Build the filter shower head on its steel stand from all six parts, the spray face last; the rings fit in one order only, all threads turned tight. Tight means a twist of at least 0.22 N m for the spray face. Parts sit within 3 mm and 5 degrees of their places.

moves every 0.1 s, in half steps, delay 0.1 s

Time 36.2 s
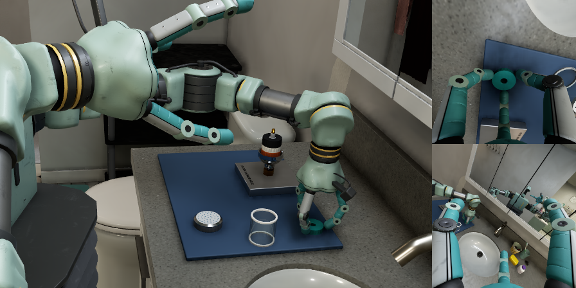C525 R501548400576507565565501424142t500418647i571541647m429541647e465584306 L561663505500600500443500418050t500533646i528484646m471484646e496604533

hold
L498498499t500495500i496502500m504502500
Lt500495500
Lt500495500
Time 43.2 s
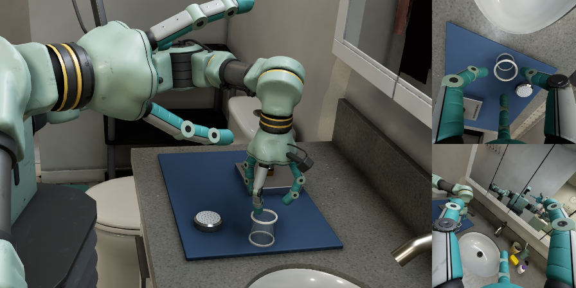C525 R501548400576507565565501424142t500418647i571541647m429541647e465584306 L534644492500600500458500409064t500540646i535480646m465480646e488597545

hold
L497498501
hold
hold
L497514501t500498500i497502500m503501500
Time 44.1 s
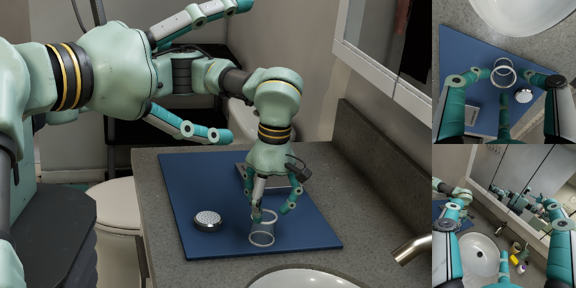C525 R501548400576507565565501424142t500418647i571541647m429541647e465584306 L534650492500600500458500409053t500536646i530483646m470483646e488601545

L497522501
L497510501
hold
hold
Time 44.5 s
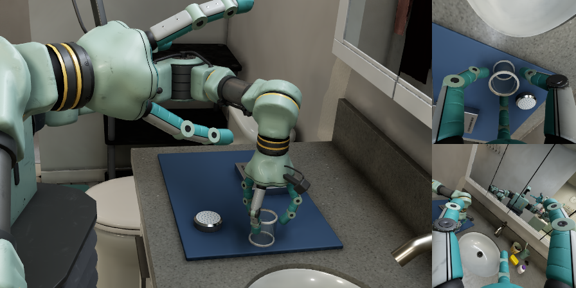C525 R501548400576507565565501424142t500418647i571541647m429541647e465584306 L534654492500600500458500409061t500539646i533481646m467481646e487603545

Lt500497500i497502500m503502500
Lt500496500i496502500
Lt500496500m504502500
Lt500496500i496502500m503502500
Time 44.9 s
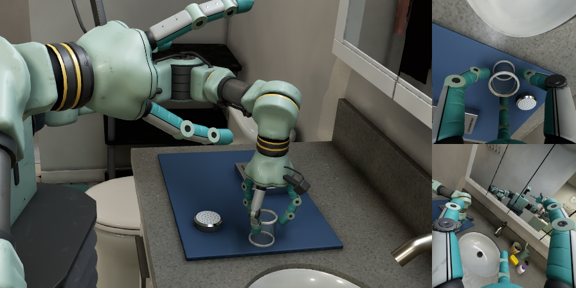C525 R501548400576507565565501424142t500418647i571541647m429541647e465584306 L534654493500600500458500409054t500535646i530483646m470482646e487603545

Lt500496500i497502500m503502500
Lt500496500i497502500m503502500
Lt500501500i501500500m503502500
Lt500499500i498501500m502501500
Lt500493498i491505497m508505497
L498498499t500487497i485509495m514508495
Lt500486496i483510494m516509494
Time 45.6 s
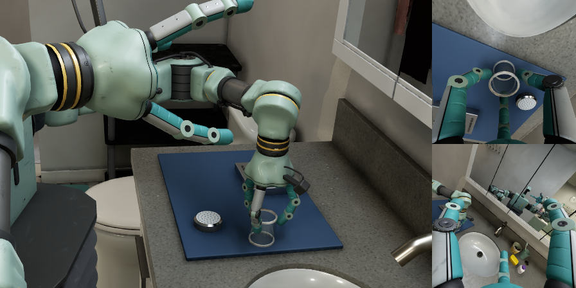C525 R501548400576507565565501424142t500418647i571541647m429541647e465584306 L534654493500600500458500409047t500532646i527484646m473484646e487603545

Lm516509494
Lt500488496
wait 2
L496474502
L498450508
L503422532
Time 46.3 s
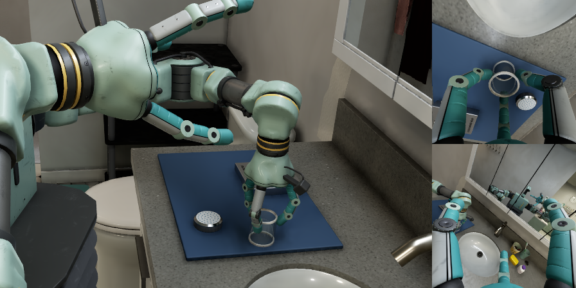C525 R501548400576507565565501424142t500418647i571541647m429541647e465584306 L534653493500600500458500409046t500531646i527484646m473484646e487601545

L506410557
L508408581
L509414596
L510424606
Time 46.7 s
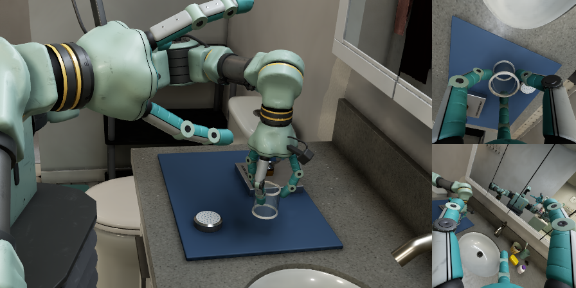C525 R501548400576507565565501424142t500418647i571541647m429541647e465584306 L535638502500600500458500409046t500531646i527484646m473484646e483591550

L513428609
L514434612
L513438614
L513444616
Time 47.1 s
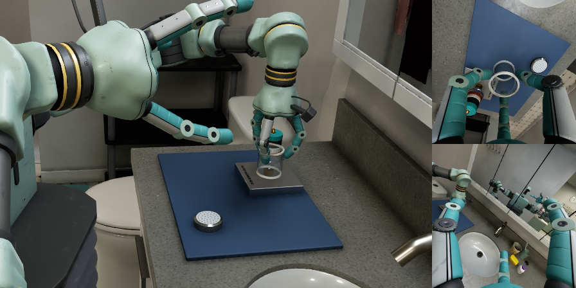C525 R501548400576507565565501424142t500418647i571541647m429541647e465584306 L537627521500600499458499409046t500531646i527484646m473484646e476583555

L512450618
L512460618
L511470613
L509482593
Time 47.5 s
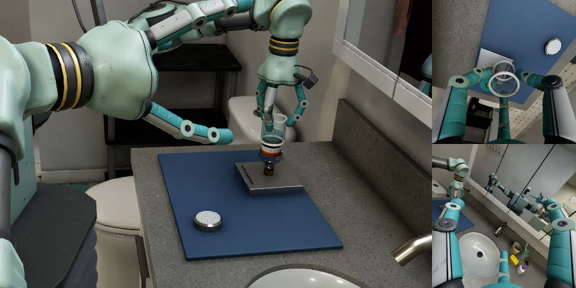C525 R501548400576507565565501424142t500418647i571541647m429541647e465584306 L540619542500600499458499409046t500531646i527484646m473484646e473578556

L506492569i484508494
L503496539
hold
hold
